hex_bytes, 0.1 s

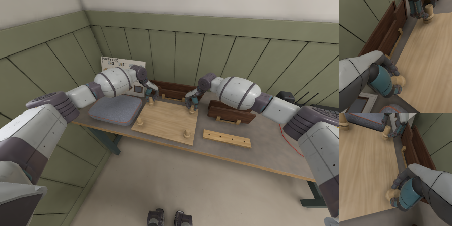R 172 627 580, 18 96 -22, -62 29 73, 28, tips 20 34 152, 34 81 154, 9 84 154. L -151 630 674, -23 96 -17, -75 -29 -60, 32, tips 22 -33 153, 34 -83 154, 8 -87 155. Base. Head 5 50. Camera 1526, 0 77 64, 100 0 0

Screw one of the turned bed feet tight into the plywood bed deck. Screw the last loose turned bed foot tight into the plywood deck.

7FA7F98047F28AFA0DE438008008008008008008008008008067F87FD80275DA26DAE800800800800800800800800800800800800800800
